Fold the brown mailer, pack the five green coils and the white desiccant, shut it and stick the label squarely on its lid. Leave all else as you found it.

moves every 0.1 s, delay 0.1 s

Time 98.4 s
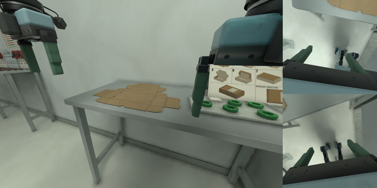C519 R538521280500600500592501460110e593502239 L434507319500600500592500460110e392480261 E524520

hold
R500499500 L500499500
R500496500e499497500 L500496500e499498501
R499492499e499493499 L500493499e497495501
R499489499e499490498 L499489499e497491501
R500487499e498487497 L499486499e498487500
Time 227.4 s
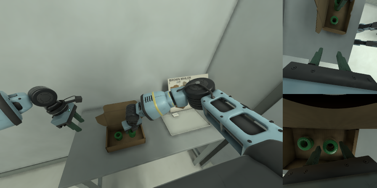C537 R485642340491598515587500549060e557553323 L422607324525597506525500403046e372544253 E485537

R528473509499504500500e529479501
R540483513499504500500e536484500
R547496515499504499500e539493497
R550505516498504499500e539500495
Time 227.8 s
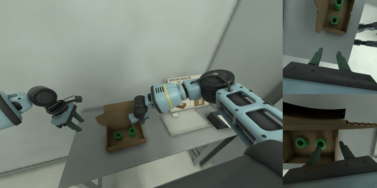C537 R498633344492599515590501544060e569545324 L422607324525597506525500403046e372544253 E485537

R548506518498504499500e537501494
R548510518498504499500e534503493
R548508519499503499504e531503492
R547505521499503500500e530501490
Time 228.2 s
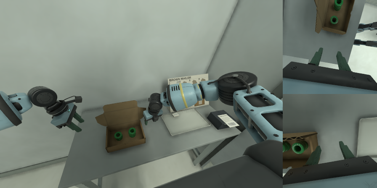C537 R519636351494599513592501539061e585546321 L422606324525597506525500403046e372544253 E485537

R547506522499504500500
R547505524499504499500
R546503525499504499504
R545500525499504499500
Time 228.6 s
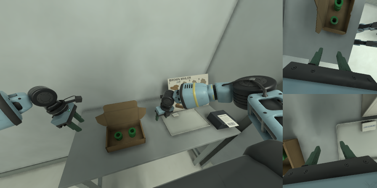C537 R539638362495599511594501534068e597548317 L422607324525597506525500403046e372544253 E485537

R545499525499504499500e514500493
R545499525499504499500e510500495
R545500526499504499500e508504496
R543507524499504499500e504509498
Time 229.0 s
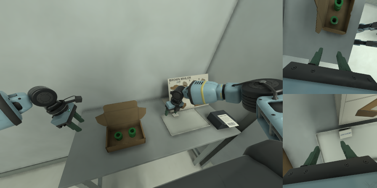C537 R558638373496599510596501528068e603548314 L422607324525597506525500403046e372544253 E485537

R537513521499504499500e499513500
R522510513e498509501
Re499503500
hold
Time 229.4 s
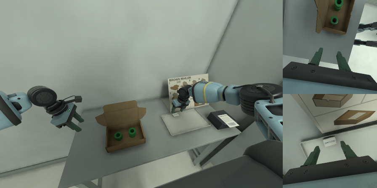C537 R571642380497600509597501524068e604552313 L422606324525597506525500403046e371544253 E485537

hold
hold
hold
R500514502
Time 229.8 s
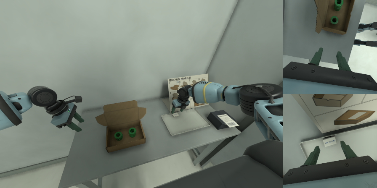C537 R571642380498600509597500524068e604553313 L422607324525597506525500403046e372544253 E485537

R499528503
R499529502
R499519501
R500509500
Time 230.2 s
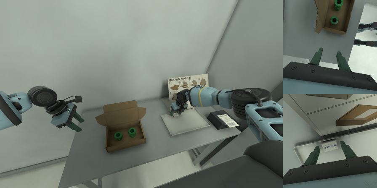C537 R571651381498600509597500524068e600558314 L422607324525597506525500403046e372544253 E485537

hold
hold
R500500500500500500460
R500500500500500500460
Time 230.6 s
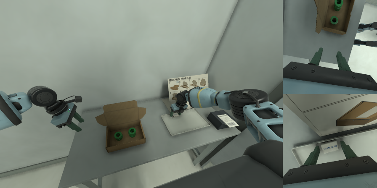C537 R571653381498600509597500524068e600560315 L422606324525597506525500403046e372544253 E485537

R500500500500500500460
R500500500500500500460
R500497500500500500490
R500480500500500500490
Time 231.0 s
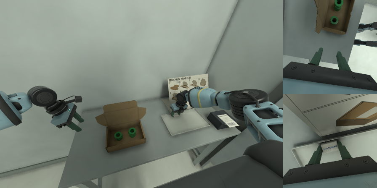C537 R571653381498600509597500524050e600560315 L422606324525597506525500403046e372544253 E485537

R501464500500500500490e511477497
R500472500
R500491499
hold
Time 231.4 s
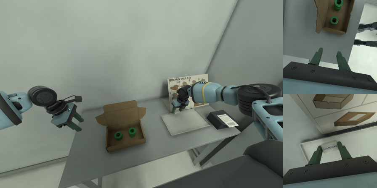C536 R571642381498600509597500524050e603553314 L422607324525597507525500403046e372544254 E485537

hold
hold
R500499500
hold
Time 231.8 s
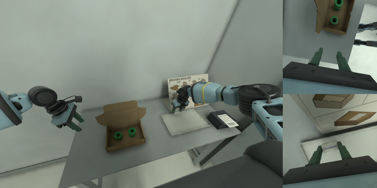C537 R571643381498600509597500524050e603554314 L422607324525597506525500403046e372544254 E485537

hold
hold
R484490491
R468482481
R458485475e498485502
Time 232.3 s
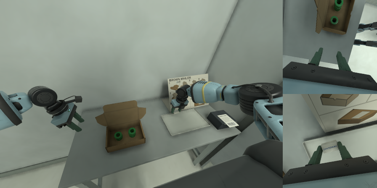C537 R566640378497600509597500524050e603552314 L422607324525597506525500403046e371544253 E485537

R455495472e492490505
R453500471e488494506
R453500471500500501500e485495507
R454499471e482495508
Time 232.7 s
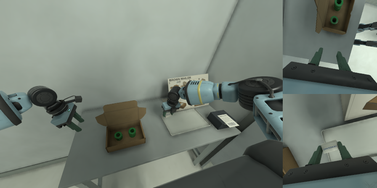C537 R547637366498600509597500524050e601548315 L422606324525597507525500403046e372544253 E485537

R454498470e479496509
R453495472e476496510
R451494475e472497510
R450495477e467498510
